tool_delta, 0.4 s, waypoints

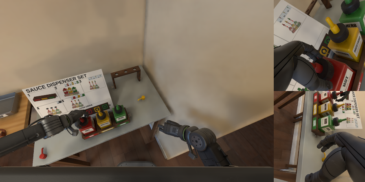R 162 617 189, 11 91 40, -96 0 26, 62, tips 12 2 104, 20 77 105, 5 76 105, -8 34 55, -18 33 50. L -291 621 233, 0 100 -2, -22 -2 -98, 53, tips 12 -6 105, 20 -72 105, 6 -72 106, -8 -34 54, -18 -33 49. Base. Head 0 55. Camera 769, 0 82 57, 100 0 0

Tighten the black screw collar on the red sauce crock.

R500500500500500500501t500500500i500500500m500500500l500500500 L498500499502499462499t500500500i500499500m500499500r500500502l500501501 B500500500
